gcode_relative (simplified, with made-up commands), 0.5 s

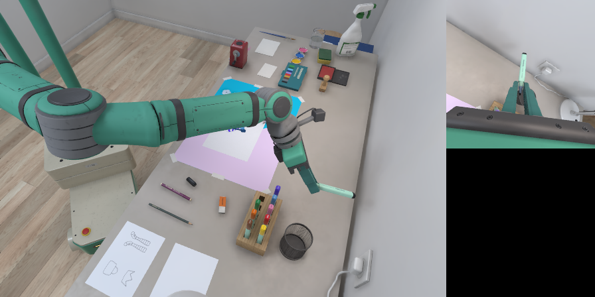R 557 723 239, 43 37 -82, 87 -42 27, 15. Camera 821 356 891, -57 23 -79, 36 93 1

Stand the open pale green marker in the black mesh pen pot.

G91 G1 X79.5 Y-34.7 Z-11.8 A8.1 B11.8 C-12.3 S0.3
